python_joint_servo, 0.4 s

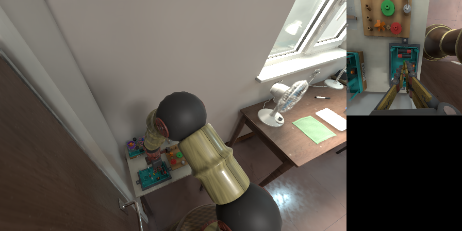R joints -27 15 39 104 0 22 -81, 440 211 85, -1 -1 -100, -95 -32 1, 3. Torso joints 267. Camera 55 181 977, 66 -12 -74, -17 -99 0
arm.servo_j([-0.476, 0.264, 0.682, 1.808, -0.005, 0.391, -1.415])
arm.gripper.move(0.003)
torso.move(0.267)

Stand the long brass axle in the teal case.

arm.servo_j([-0.477, 0.269, 0.683, 1.805, -0.006, 0.390, -1.413])
arm.gripper.move(0.018)
